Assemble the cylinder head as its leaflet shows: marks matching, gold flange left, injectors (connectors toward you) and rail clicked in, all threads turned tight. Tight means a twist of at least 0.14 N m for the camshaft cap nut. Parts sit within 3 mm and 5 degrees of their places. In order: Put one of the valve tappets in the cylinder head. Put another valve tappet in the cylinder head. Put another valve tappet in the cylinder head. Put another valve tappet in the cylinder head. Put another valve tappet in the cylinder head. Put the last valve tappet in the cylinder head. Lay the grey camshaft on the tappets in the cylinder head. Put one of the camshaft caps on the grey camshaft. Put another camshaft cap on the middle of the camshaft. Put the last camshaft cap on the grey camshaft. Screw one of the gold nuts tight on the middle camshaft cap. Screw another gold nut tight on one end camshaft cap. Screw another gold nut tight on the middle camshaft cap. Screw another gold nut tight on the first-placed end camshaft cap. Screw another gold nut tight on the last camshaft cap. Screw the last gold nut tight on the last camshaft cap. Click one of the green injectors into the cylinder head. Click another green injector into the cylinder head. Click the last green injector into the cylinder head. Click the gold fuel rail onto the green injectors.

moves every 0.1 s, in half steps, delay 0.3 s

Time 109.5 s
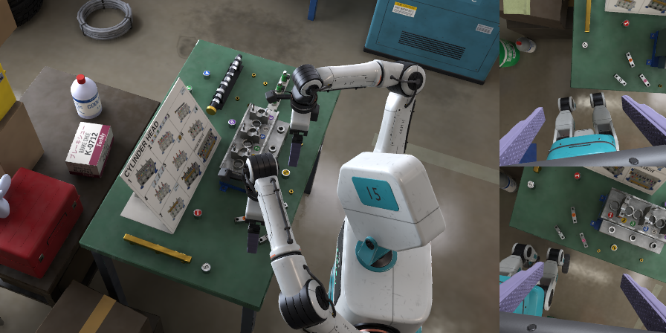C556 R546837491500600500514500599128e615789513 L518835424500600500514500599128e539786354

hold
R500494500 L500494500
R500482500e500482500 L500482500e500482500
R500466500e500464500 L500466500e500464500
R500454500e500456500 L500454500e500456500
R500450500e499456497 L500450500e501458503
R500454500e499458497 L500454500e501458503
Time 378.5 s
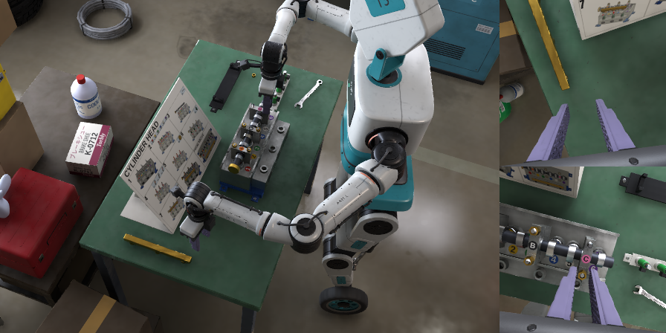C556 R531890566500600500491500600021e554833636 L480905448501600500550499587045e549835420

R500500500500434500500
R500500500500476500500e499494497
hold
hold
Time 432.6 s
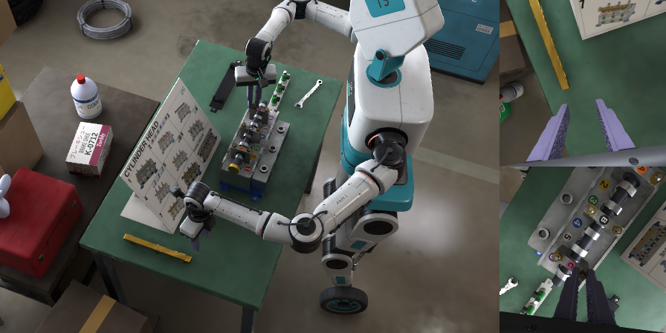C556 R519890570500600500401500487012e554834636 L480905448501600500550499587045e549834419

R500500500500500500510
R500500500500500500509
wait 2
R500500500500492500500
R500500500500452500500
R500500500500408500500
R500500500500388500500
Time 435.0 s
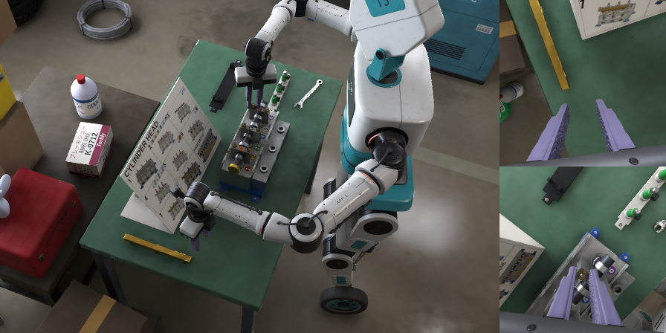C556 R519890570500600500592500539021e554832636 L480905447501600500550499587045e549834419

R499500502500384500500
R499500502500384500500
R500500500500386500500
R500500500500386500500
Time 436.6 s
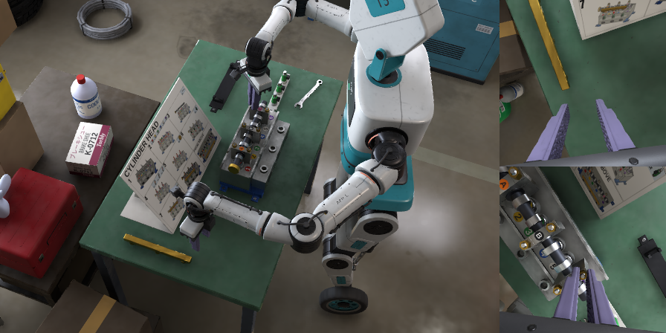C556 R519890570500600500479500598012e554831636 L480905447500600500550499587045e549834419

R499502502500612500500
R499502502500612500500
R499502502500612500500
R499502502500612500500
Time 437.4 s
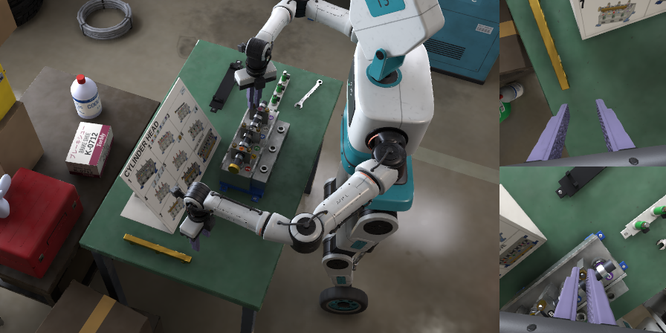C556 R519891570500600500598500520012e554833636 L480905447501600501550499587045e549834419

R501502503500612500500
R501502503500612500500
R501502503500612500500
R501502503500612500500
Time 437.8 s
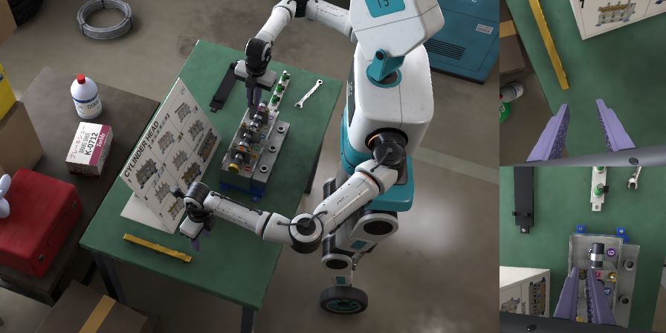C556 R519891570500600500580500440012e554833636 L480905447501600501550499587045e549834419

R501502503500612500500
R502502501500612500500
R502502501500610500500e500498500
R502502501500610500500
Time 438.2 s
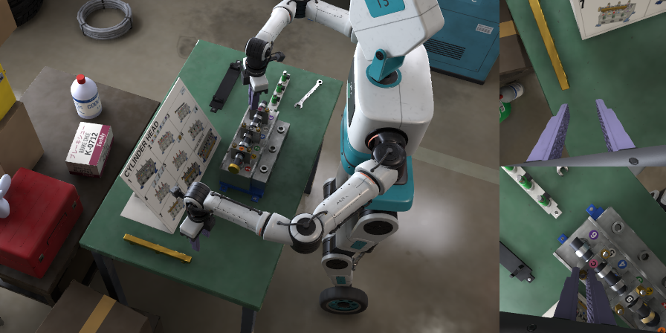C556 R519891570500600500508500400012e554834636 L480905447501600501550499587045e549834419

R502502501500604500500
R502502501500566500500
R500502500501526498500
hold
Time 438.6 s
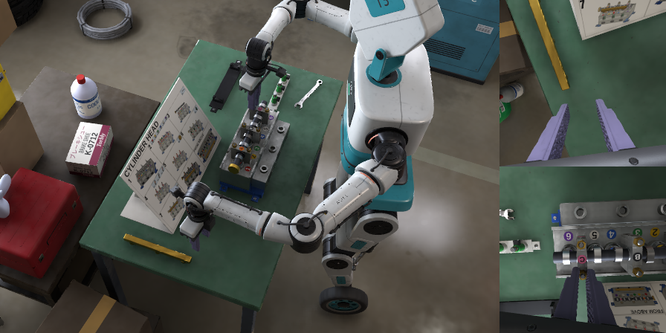C556 R519891570499600500430499429012e554834636 L480905447501600500550499587045e549834419

hold
R500500500500502500512
hold
hold
hold
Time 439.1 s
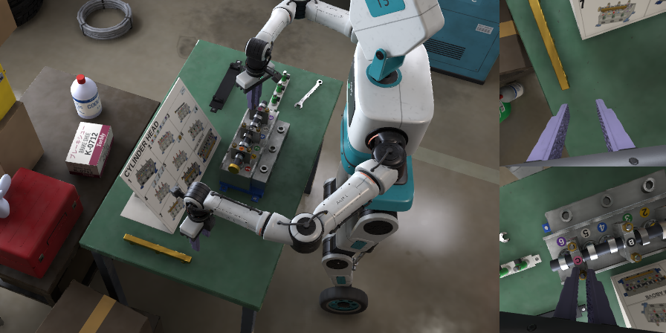C556 R519891570500600500426500433012e554834636 L480905447501600500550499587045e549834419

R500498500
R500488500
R501478503
R505470508500496500500
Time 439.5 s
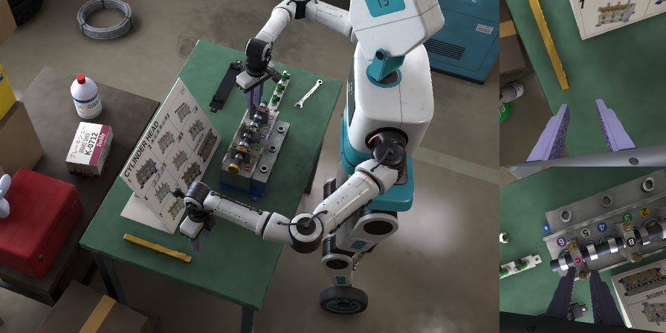C556 R519891570500600500426500433024e554834636 L480905448501600500550499587045e549834419

R511470521500492500500
R525478546500482500500
R540490571500474500514
R549512585498470499500
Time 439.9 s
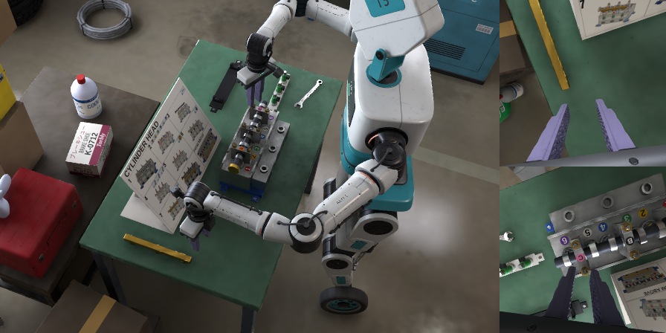C556 R520885572500600500428500431024e555831638 L480905447501600501550499587045e549834419

R553536591499468497500
R550558587501468498500
R547572580500470500500
R540580569500474500500
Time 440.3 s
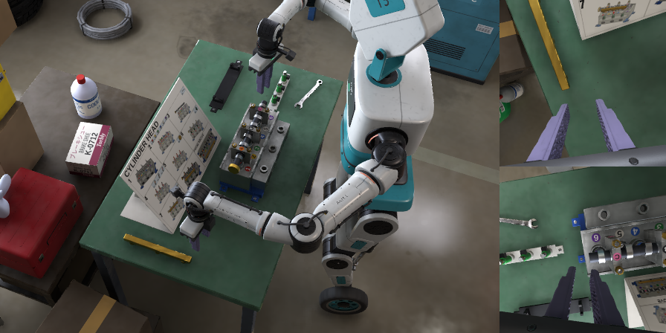C556 R530887590500600499444499417038e570833653 L480905448501600501550499587045e549834419

R533582555503478499500
R522576538503486499500
R513566522500492500500
R505546510
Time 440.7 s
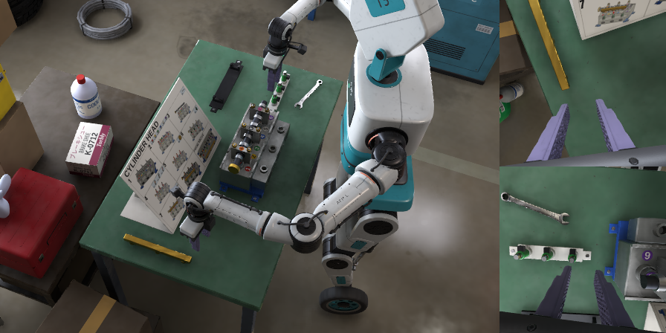C556 R540906606500600500464500407038e588837662 L480905448501600501550499587045e549834419

R501528503
R501514498
R500504500
hold
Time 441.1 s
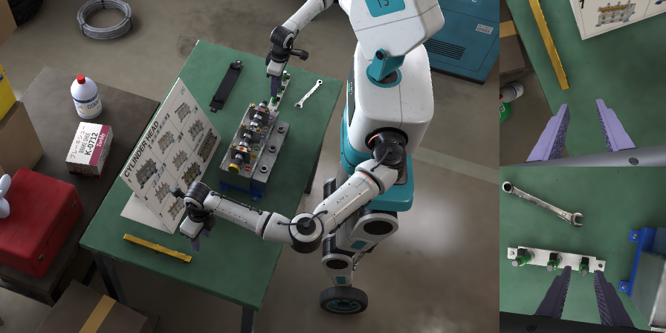C556 R541915608500600500466500406038e591839663 L480905448501600500550499587045e549834419

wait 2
R498512499
R497524497
R497528497e493504497
R498526499
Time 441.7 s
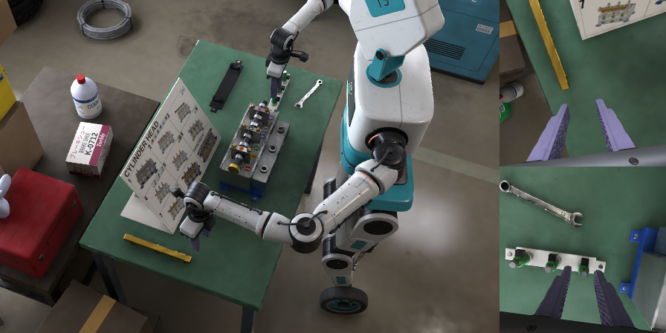C556 R541916608500600500465500406038e591840663 L480905447501600500550499587045e549834419

R500526500
R500526500
R500520500
R500512500
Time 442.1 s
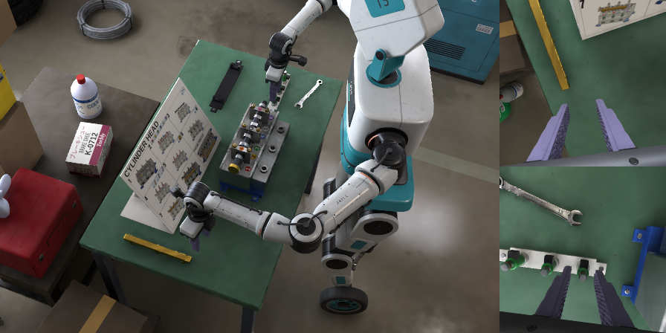C556 R540922607500600500465500406038e590841662 L480905448501600500550499587045e549834419

hold
hold
R500500500500500500462
hold
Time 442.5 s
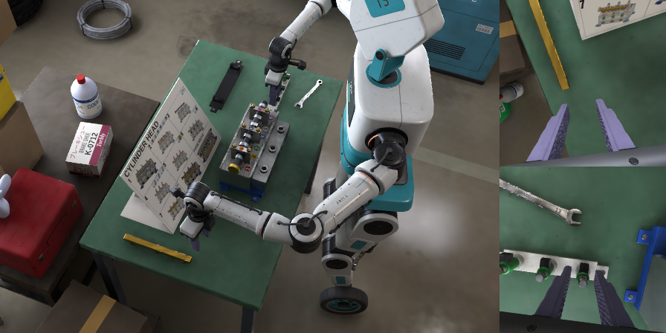C556 R540926608500600500465500406038e590842662 L480905448501600500550499587045e549834419

hold
hold
hold
hold
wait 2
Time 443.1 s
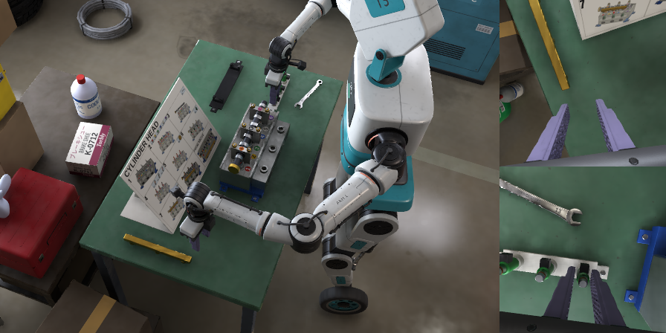C556 R540926608500600500465500406019e590842662 L480905447501600500550499587045e549834419

R500486500
R500470500
R500454500
R499440497
R498416493
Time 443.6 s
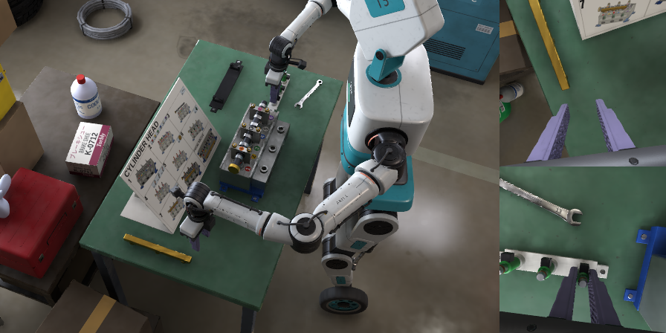C556 R540922608500600500465500406018e590841662 L480905448501600500550499587045e549834419

R499398487
R496390466
R492392443501500498500e438468477
R490404419
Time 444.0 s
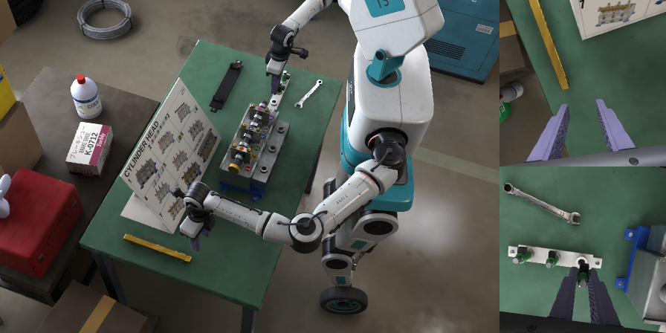C556 R540905606499600500465499406018e590836663 L480905448501600500550499587045e549834419

R487422399
R486444385
R484460378e398470414
R482478373e411462407
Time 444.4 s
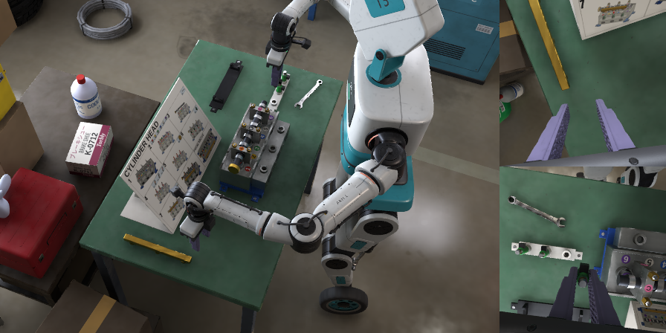C556 R538884590500600500465500406018e572830655 L480905448501600500550499587045e549834419

R482492371e420470395
R482504371
R484514372
R484528374
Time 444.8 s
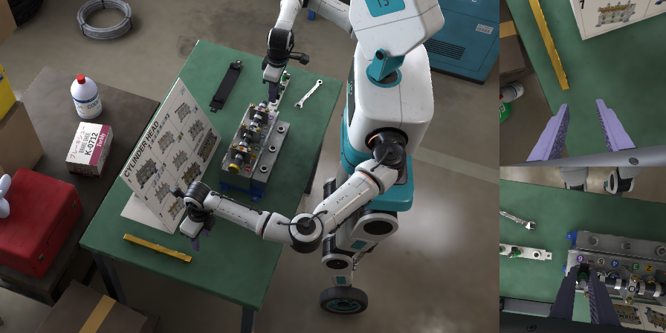C556 R534878562501600501465501406018e552824633 L480905447501600500550499587045e549834419

R482538378
R485548387
R486556403
R488558429
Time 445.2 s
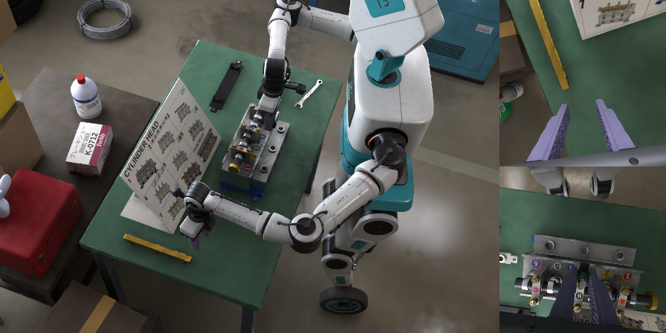C556 R531883535501600501465501406018e541825608 L480905447500600500550499587045e549834419

R492556459
R496544481497498501500
R497530497
R499516502
